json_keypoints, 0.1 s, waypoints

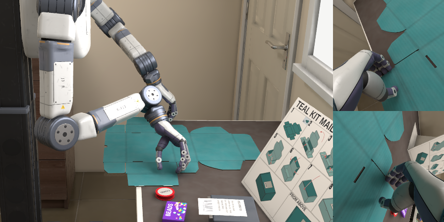R 381 -212 22, -20 -55 -81, 98 -14 -15, 40, tips 15 19 124, 21 75 125, 4 75 125, -12 75 122, -27 77 109. L 384 201 20, -20 0 -98, -98 0 20, 40, tips 15 -20 124, 21 -74 125, 4 -74 125, -12 -75 122, -28 -77 109. Base. Camera 240 -1583 720, 9 93 -35, 100 -8 3
{"right": {"points": [404.7, -145.6, 118.5, 351.1, -208.0, 26.0, 410.2, -216.3, 17.0], "thumb": [15.1, 19.4, 124.1], "index": [21.0, 74.7, 125.3], "middle": [4.2, 74.7, 124.9], "ring": [-12.3, 75.3, 121.7], "little": [-27.5, 77.3, 109.2]}, "left": {"points": [407.6, 201.1, 137.4, 354.4, 200.8, 25.8, 412.7, 200.7, 13.9], "thumb": [15.3, -19.6, 124.1], "index": [20.8, -74.4, 125.3], "middle": [4.3, -73.9, 125.0], "ring": [-12.3, -75.0, 121.5], "little": [-27.6, -77.0, 109.3]}, "base": [0.0, 0.0, 0.000]}

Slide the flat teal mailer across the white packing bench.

{"right": {"points": [401.6, -145.4, 128.1, 346.6, -207.5, 36.4, 404.8, -215.9, 26.6], "thumb": [15.3, 19.2, 124.1], "index": [21.6, 71.9, 125.7], "middle": [4.2, 74.1, 125.2], "ring": [-12.4, 76.2, 121.7], "little": [-27.5, 77.8, 109.3]}, "left": {"points": [408.8, 200.9, 152.2, 354.6, 200.9, 41.1, 412.5, 200.6, 28.7], "thumb": [15.5, -19.4, 124.1], "index": [21.1, -73.0, 125.2], "middle": [4.2, -74.1, 125.3], "ring": [-12.3, -75.6, 121.5], "little": [-27.5, -77.6, 109.3]}, "base": [0.0, -0.1, 0.000]}
